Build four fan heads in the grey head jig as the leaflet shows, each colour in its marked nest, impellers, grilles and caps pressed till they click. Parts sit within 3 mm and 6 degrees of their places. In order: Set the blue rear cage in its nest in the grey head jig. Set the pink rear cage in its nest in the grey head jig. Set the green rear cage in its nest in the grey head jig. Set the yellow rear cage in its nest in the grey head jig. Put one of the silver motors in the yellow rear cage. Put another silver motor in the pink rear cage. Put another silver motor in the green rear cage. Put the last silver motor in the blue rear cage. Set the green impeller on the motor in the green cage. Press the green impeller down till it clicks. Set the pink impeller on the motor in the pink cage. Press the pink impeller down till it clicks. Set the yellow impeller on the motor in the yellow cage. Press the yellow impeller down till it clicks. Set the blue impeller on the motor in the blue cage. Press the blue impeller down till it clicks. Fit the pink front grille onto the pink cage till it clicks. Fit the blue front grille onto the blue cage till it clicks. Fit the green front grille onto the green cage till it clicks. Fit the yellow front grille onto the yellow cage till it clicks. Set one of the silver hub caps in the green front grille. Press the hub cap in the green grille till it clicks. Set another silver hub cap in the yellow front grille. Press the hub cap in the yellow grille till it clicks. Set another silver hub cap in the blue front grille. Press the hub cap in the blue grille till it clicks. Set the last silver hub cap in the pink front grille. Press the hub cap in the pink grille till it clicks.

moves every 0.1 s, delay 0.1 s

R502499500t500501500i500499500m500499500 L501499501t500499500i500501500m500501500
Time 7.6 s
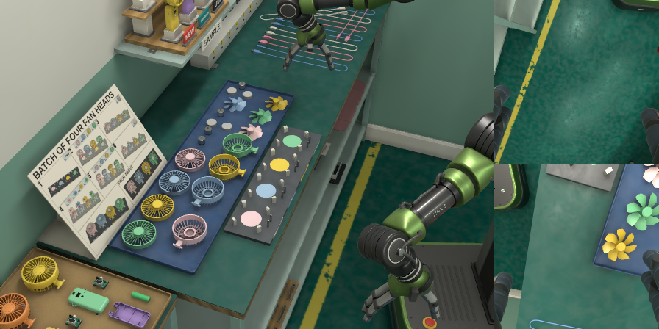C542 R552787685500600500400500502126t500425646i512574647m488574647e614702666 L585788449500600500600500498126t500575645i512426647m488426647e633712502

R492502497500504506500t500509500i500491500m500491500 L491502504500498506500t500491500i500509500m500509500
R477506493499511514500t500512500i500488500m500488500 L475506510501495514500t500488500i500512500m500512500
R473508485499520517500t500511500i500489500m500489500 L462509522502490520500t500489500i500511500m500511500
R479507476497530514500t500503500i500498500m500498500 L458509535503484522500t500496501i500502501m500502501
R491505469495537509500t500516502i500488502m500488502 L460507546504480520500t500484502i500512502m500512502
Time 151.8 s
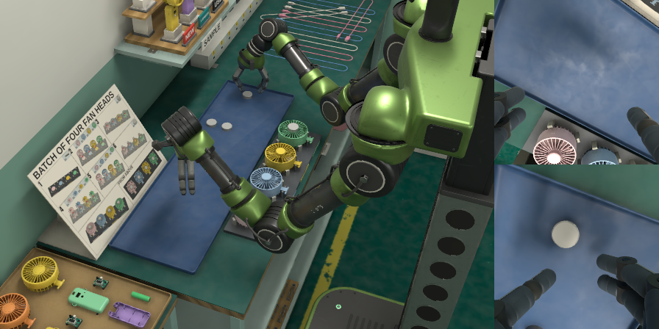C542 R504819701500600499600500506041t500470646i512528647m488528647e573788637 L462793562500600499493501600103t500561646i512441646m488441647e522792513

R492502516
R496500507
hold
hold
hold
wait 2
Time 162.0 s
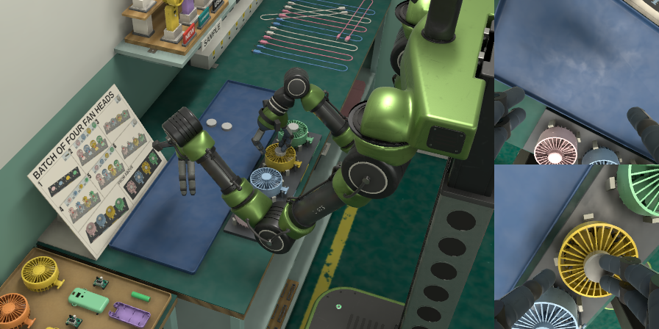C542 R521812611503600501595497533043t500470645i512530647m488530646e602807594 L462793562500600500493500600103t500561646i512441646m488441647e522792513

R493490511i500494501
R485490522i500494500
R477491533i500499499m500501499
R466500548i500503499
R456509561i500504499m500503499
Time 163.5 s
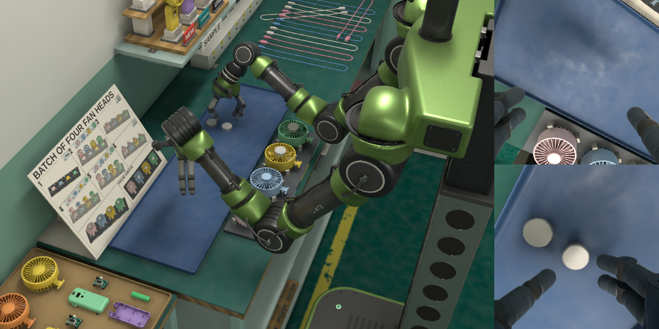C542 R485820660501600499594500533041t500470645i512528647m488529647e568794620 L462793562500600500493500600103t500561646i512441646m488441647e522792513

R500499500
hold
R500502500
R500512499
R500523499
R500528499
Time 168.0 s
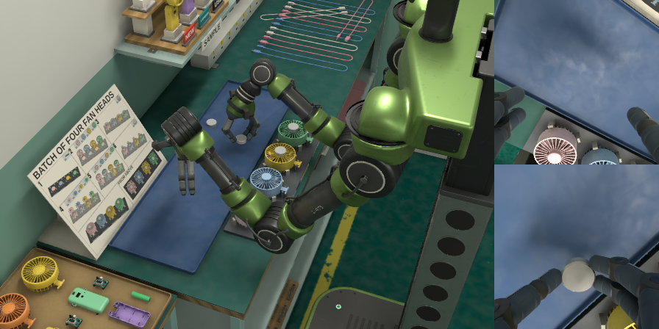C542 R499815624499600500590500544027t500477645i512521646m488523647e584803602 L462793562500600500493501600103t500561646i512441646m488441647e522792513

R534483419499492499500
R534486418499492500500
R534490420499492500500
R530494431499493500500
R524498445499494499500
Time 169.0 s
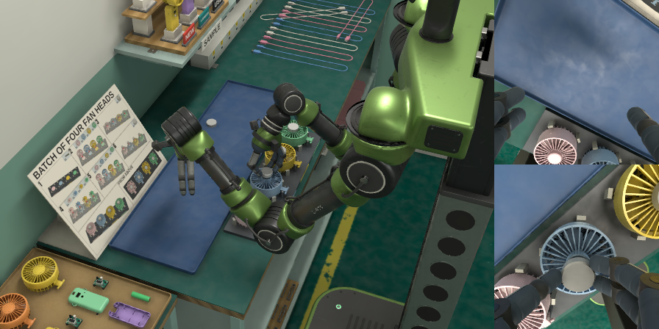C542 R516810585500600500583500556027t500477645i512521646m488523647e599807592 L462793562500600500493500600103t500561646i512441646m488441647e522792513

hold
hold
R501501501
R500503501500500499500
R500504501
R500505501
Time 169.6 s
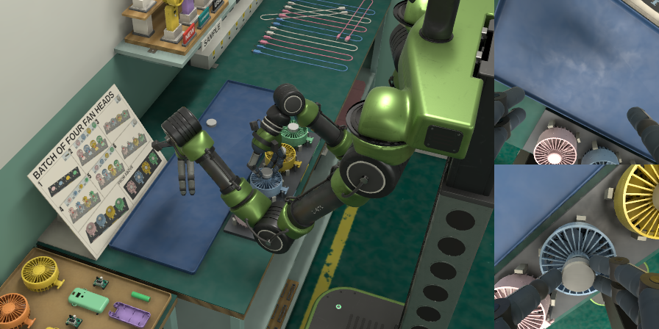C542 R515811585501600500583499556027t500477645i512521646m488523647e599807592 L462793562500600500493500600103t500561646i512441646m488441647e522792513

R501506500
R501507500
R501508500
R501508500
R501506500
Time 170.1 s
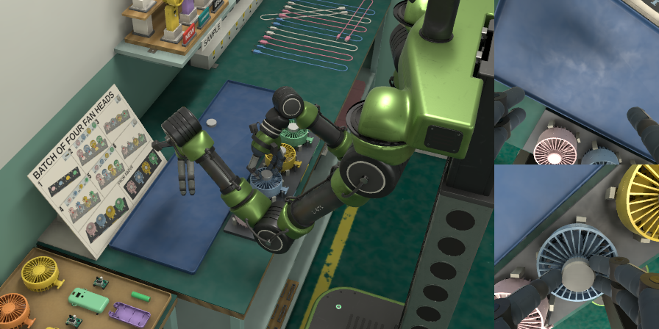C542 R515814585501600500583499556027t500477645i512521646m488523647e600807592 L462793562500600500493500600103t500561646i512441646m488441647e522792513

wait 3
Rt500503499i500497499m500496499
R501499500t500501500i500499500m500499500
Rt500499500i500501500m500501500
Rt500498500i500503500m500502500
R500498499t500497500i500504500m500504500
R500497499t500496500i500505500m500505500
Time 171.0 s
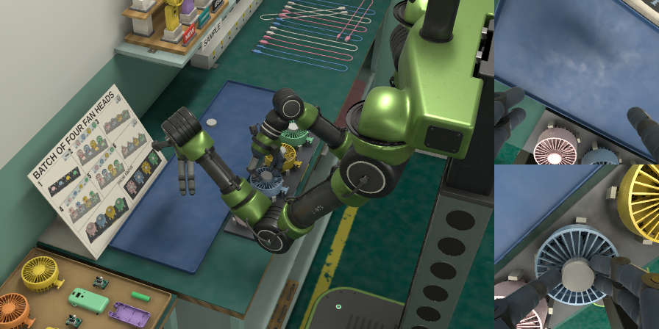C542 R515814586501600500583499556031t500475645i512523646m488525647e601807592 L462793562500600500493500600103t500561646i512441646m488441647e522792513

R501492499t500496500i500505500
R500488499t500497500
R496487496
R490489492
R486495488500500501500t500499500i500501500
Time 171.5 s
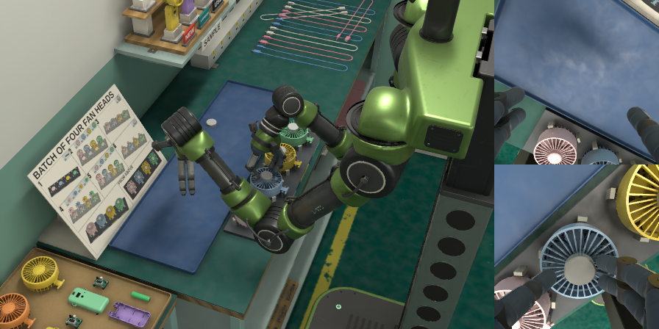C542 R514811585501600500583499556040t500471645i512528646m488529647e597806592 L462793562500600500493500600103t500561646i512441646m488441647e522792513

R485502487
R489508490
R495512494
R498512498
R500514499m500498500
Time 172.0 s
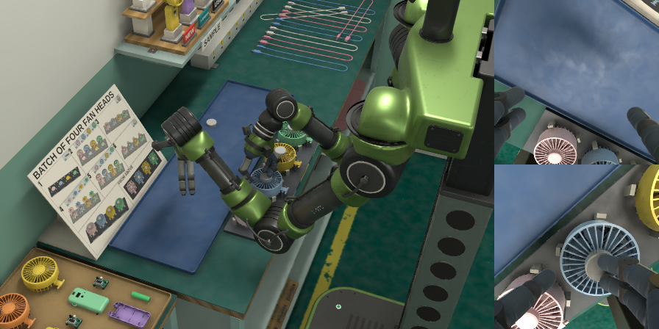C542 R510812581500600501583499556043t500470645i512530646m488531646e595806592 L462793562500600500493500600103t500561646i512441646m488441647e522791513

R500514499
R500513499i500499501m500497501
hold
Ri500498502m500496502
hold
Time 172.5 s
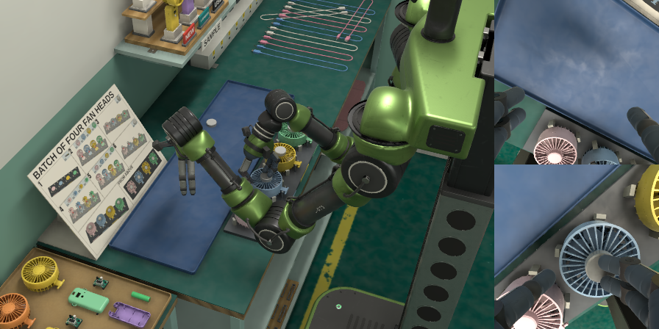C542 R510812581502600502583498556043t500470645i512530645m488531645e594806592 L462793562500600500493500600103t500561646i512441646m488441647e522791513

Rm500495502
R500511499i500498502m500495502
R501506499i500498502
R501500501i500498502m500494502
R499494505i500498502m500494502
R496489511i500498502
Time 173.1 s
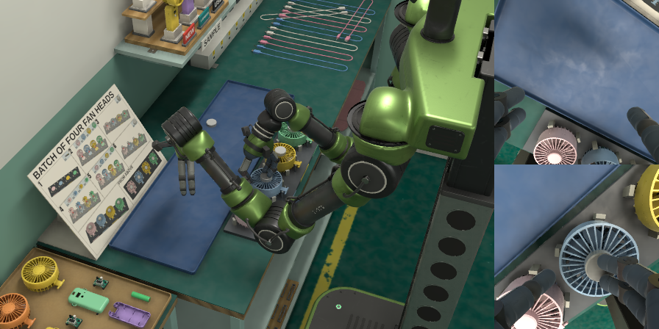C542 R510812582502600501583498556041t500470645i512528647m488529647e593806592 L462793562500600500493500600103t500561646i512441646m488441647e522792513

R490488525
R485490539499501502500i500500499m500500499
R478498556500502501500m500503499
R471505570500503501500i500501499
R467510579
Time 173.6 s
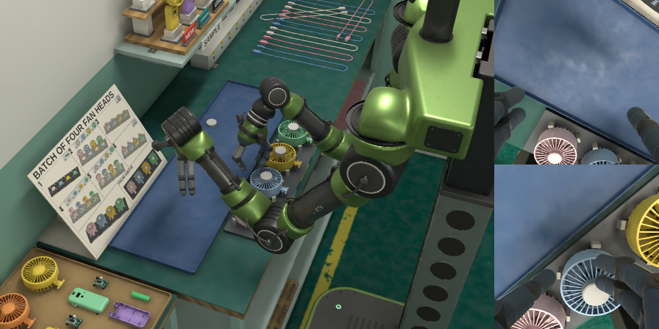C542 R503809597500600500584500554040t500470645i512528647m488527647e587805595 L462793562500600500493500600103t500561646i512441646m488441647e522792513

R465512584500503500500
R465512586
R465512586501503501500
R465512586501503501500
R465513586
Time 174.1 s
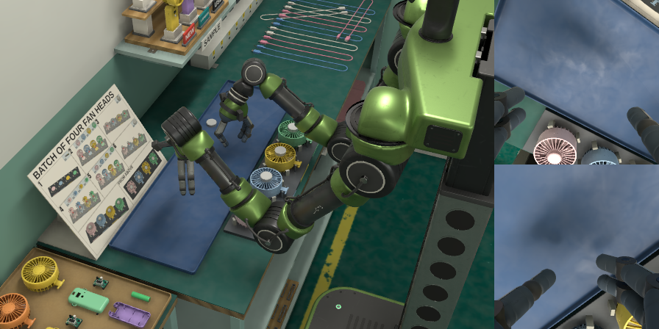C542 R489815630500600499586500551041t500470645i512528647m488528647e574799607 L462793562500600500493500600103t500561646i512441646m488441647e522792513

R465513585501503501500
R466512583
R470510572501502501500
R477507557
R486504535501501500500
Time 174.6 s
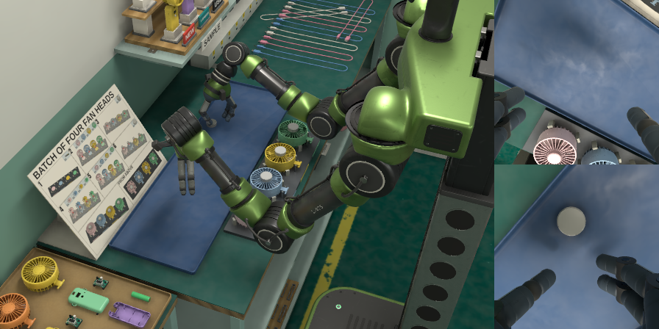C542 R476819660500600499587500549041t500470645i512528647m488528647e561788623 L462793562500600500493500600103t500561646i512441646m488441647e522792513

R493501518
hold
hold
hold
hold
R497504500500500501500
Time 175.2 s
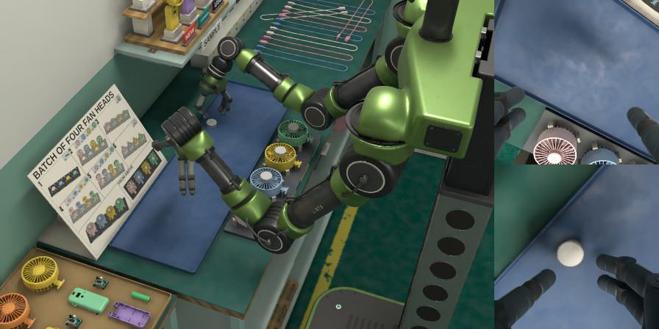C542 R474820665500600500587500548041t500470645i512528647m488528647e559786626 L462793562500600500493500600103t500561646i512441646m488441647e522792513

R494509501
R492513501
R493515501
R495517501
R497518500
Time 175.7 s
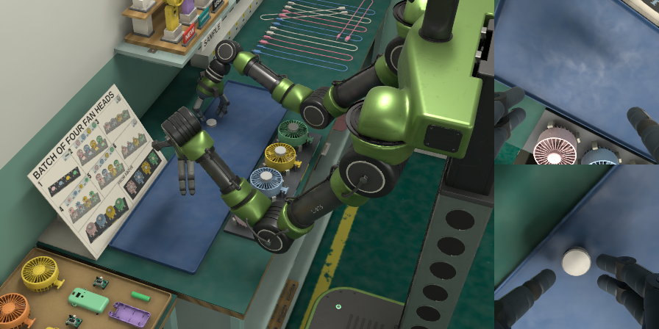C542 R472824665500600500587500548041t500470645i512528647m488528647e558785626 L462793562500600500493500600103t500561646i512441646m488441647e522792513

R499516500
R500514499
R501509499
hold
Ri500501500
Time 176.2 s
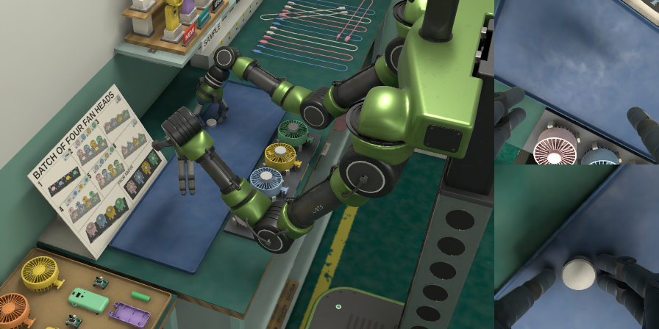C542 R471829665500600500587500548041t500470645i512528647m488528647e558785626 L462793562500600500493500600103t500561646i512441646m488441647e522792513

Rm500501500
Ri500501500
Ri500501500m500501500
Rt500504500i500496500m500496500
Ri500495500m500495500
Rt500504500
Rt500504500i500495500m500495500
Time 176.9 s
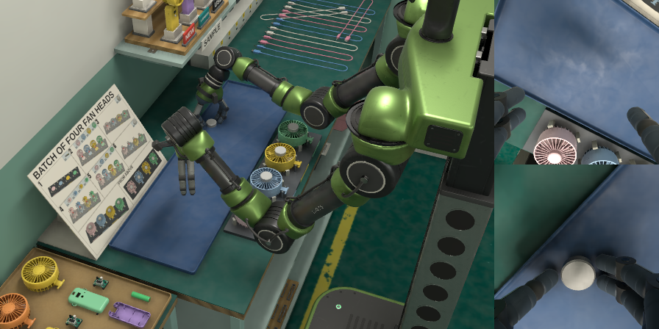C542 R472829666500600500588500548036t500474645i512527647m488527647e558785626 L462793562500600500493500600103t500561646i512441646m488441647e522792513

Rt500504500i500495500m500495500
Rt500504500i500495500m500495500
Rt500504501i500494500m500494500
Rt500504501
Rt500499500i500498500m500497500
Rt500503499i500496499m500496499
R500502499t500505498i500494498m500494498
R500496498t500506498m500495498
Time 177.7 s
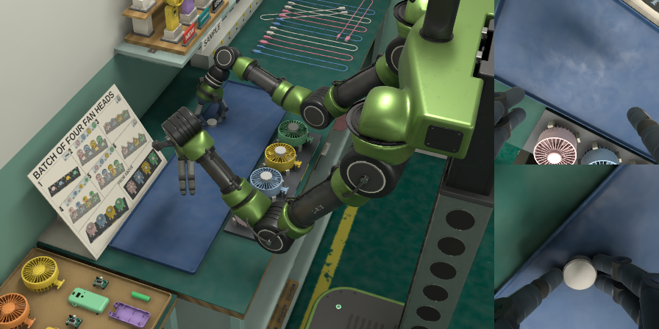C542 R471829666500600500587500548029t500478646i512524647m488525647e558785626 L462793562500600500493500600103t500561646i512441646m488441647e522792513

R501489495t500506498m500494498
R506482481500499500500m500495499
R512478464500498500500
R518479443500496500500
R522481428500495500500
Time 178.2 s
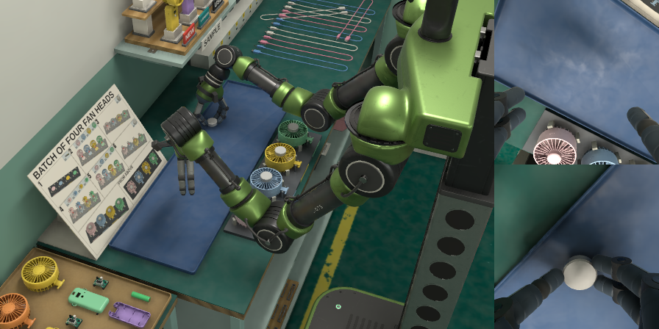C542 R473825659500600500587500550027t500479645i512524647m488524647e561789621 L462793562500600499493501600103t500561646i512441646m488441647e522792513

R525483419500495500500
R526485415500494500500
R527485413500494500500
R527485412499494500500
R527485412499494499500
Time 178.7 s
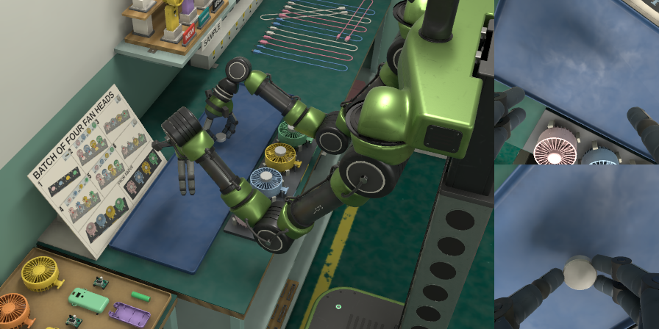C542 R482818629499600501583500556027t500479645i512524647m488524647e572799606 L462793562500600500493501600103t500561646i512441646m488441647e522792513

R527485412499494499500
R527485413499494499500
R527485413499494500500
R528487413499494500500
R528488412499494500500
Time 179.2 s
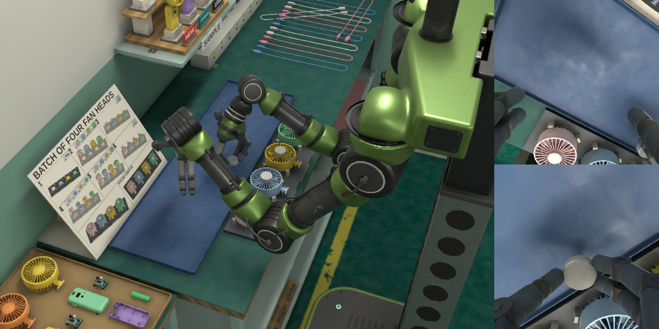C542 R492813595499600500578500562027t500479645i512524647m488524647e580803595 L462793562500600500493500600103t500561646i512441646m488441647e522792513

R528491412499494500500
R527493415500494499500
R523496426500495499500
R519499442499496500500
R512500463499497500500
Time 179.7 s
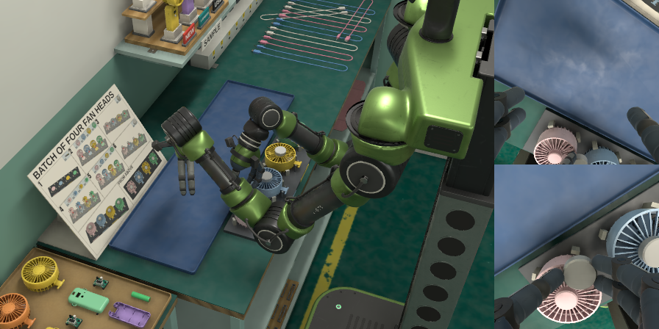C542 R501810566500600501574500567027t500479645i512524647m488524647e584804588 L462793562500600500493500600103t500561646i512441646m488441647e522792513

R507500481
hold
hold
hold
hold
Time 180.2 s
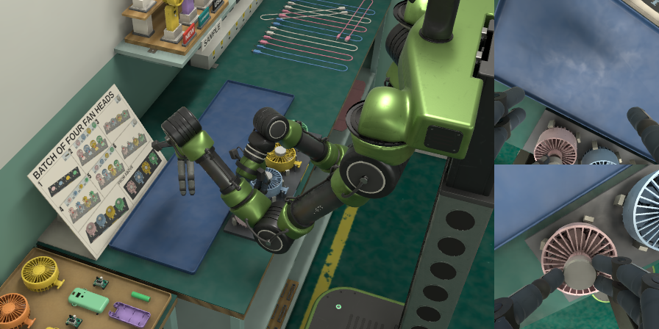C542 R504810556500600500572500569027t500479645i512524647m488524647e585804586 L462793562500600500493500600103t500561646i512441646m488441647e522792513

R501502500
R502505499
R502507499
R502508500
R501508500
R501508500
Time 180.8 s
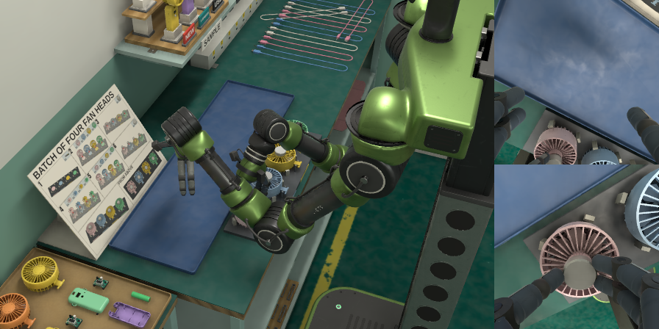C542 R505812556500600500572500569027t500479645i512524647m488524647e587805586 L462793562500600500493500600103t500561646i512441646m488441647e522792513

R501506500
R501504500
hold
hold
hold
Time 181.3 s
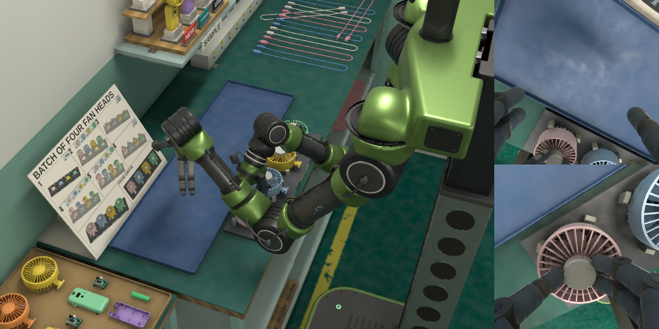C542 R504814556500600500572500569028t500478645i512524647m488524647e588805587 L462793562500600500493500600103t500561646i512441646m488441647e522792513

Rt500503499i500497499m500498499
R501501500t500499500i500499500m500499500
Rt500498500i500502500m500502500
Rt500497500i500503500m500503500
R501499500t500497500i500504500m500504500
R501497500t500494500i500505500m500505500
R501491500i500503500m500502500
R500486499t500496500i500501500
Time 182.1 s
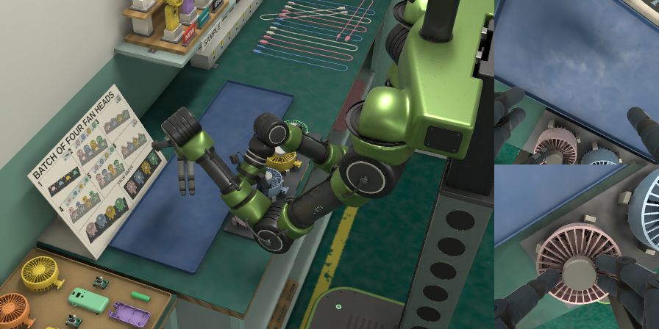C542 R504814556500600500572500569040t500472645i512529647m488529647e588805587 L462793562500600500493500600103t500561646i512441646m488441647e522792513

R496485495
R492488491
R488495488
R488502487
R491508490
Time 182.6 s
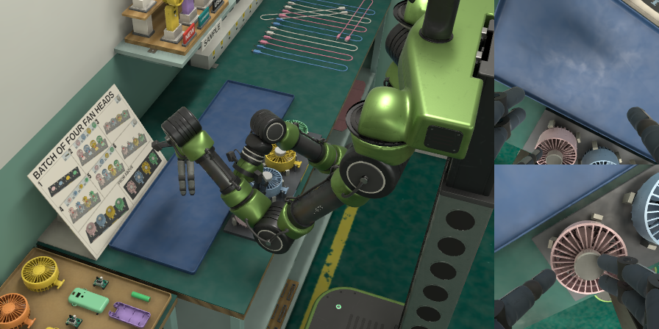C542 R501811553500600500572500569041t500470645i512529647m488529647e583803585 L462793562500600500493500600103t500561646i512441646m488441647e522792513

R495511494
R499513498
R500515499
Ri500498500m500498500
hold
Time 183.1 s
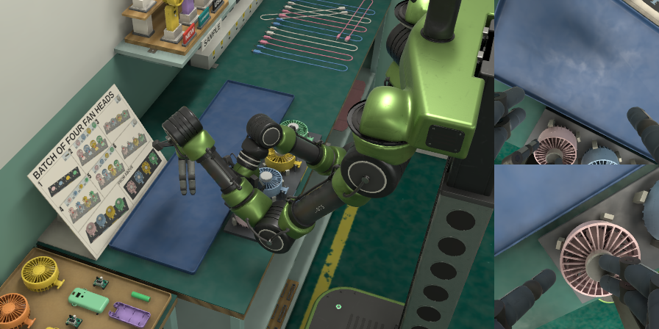C542 R500812552500600501572499569043t500470645i512530646m488531646e582803584 L462793562500600500493500600103t500561646i512441646m488441647e522791513

Ri500497501m500497501
hold
Ri500496502m500496502
hold
R501511500m500495502
R501506500i500495502m500495502
R501500500m500495502
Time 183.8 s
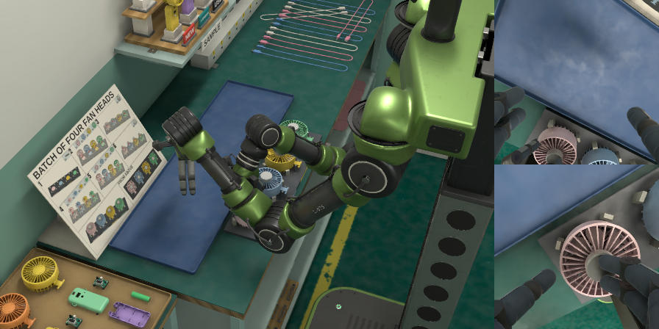C542 R500812552501600502572498569042t500470645i512530646m488530646e581803584 L462793562500600500493500600103t500561646i512441646m488441647e522792513

R499493504
R497485511498502502500
R491475532498505502500m500496500
R486466554499508501500i500501499m500501499
R482463572500509500500i500502499m500503499
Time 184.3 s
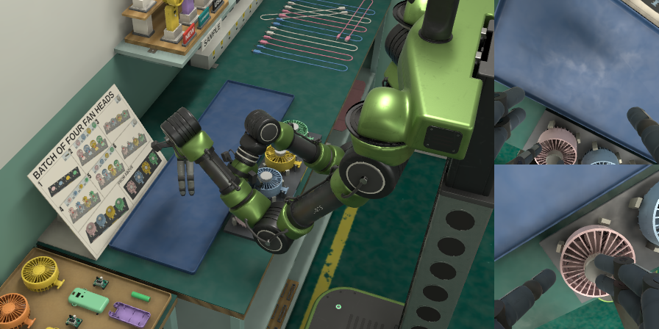C542 R498807557500600500574500567038t500470645i512526648m488526648e578802585 L461793562500600500493500600103t500561646i512441646m488441647e522792513

R480463579500510500500i500503499
R481467572500509500500
R484473560500508500500
R489480544501506500500
R493486531501504500500
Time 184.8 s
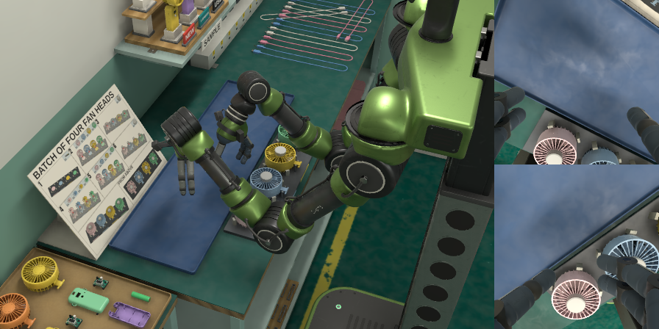C542 R491795583500600499581501558041t500470645i512529647m488529647e567798593 L462793562500600500493500600103t500561646i512441646m488441647e522792513

R496491518
hold
hold
hold
hold
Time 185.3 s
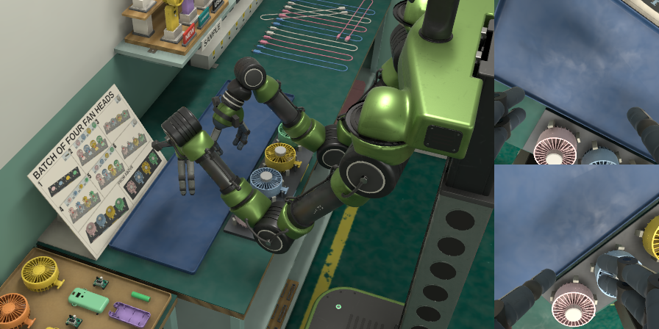C542 R489792590500600500583500556041t500470645i512529647m488529647e565797595 L462793562500600500493500600103t500561646i512441646m488441647e522792513

hold
hold
hold
hold
hold
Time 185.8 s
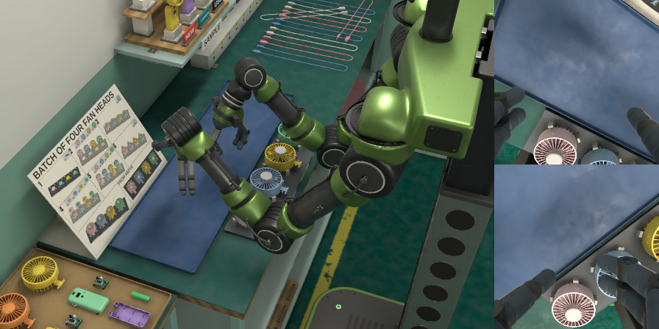C542 R489792590500600500583500556041t500470645i512529647m488529647e565797595 L462793562500600500493500600103t500561646i512441646m488441647e522792513

hold
hold
hold
hold
hold
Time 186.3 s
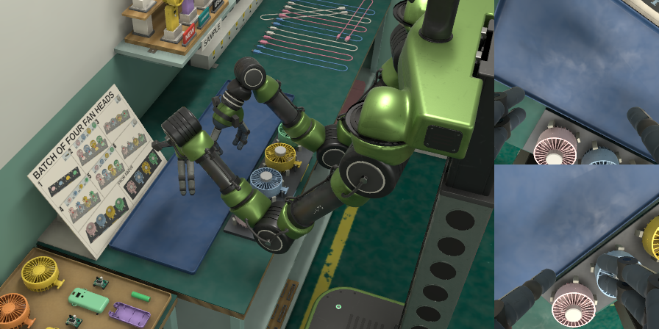C542 R489792590500600500583500556041t500470645i512529647m488529647e565797595 L462793562500600500493500600103t500561646i512441646m488441647e522792513

done
